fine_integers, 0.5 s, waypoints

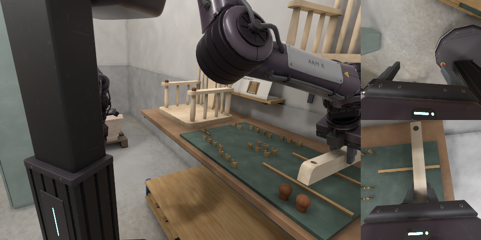R 292 -613 890, 40 -29 -87, -58 -82 0, 28. L 187 269 758, -1 23 -97, -29 -93 -22, 110. Base. Camera -380 -408 1162, 86 40 -32, 43 -90 3
29236,-61303,89046,27558,-8773,7273,2770,18737,26852,75847,-28818,4284,610,11000,0,0,0

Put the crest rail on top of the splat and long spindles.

31381,-58179,90245,27567,-8756,7323,0,18713,26913,75823,-28828,4284,593,11000,14,11,0
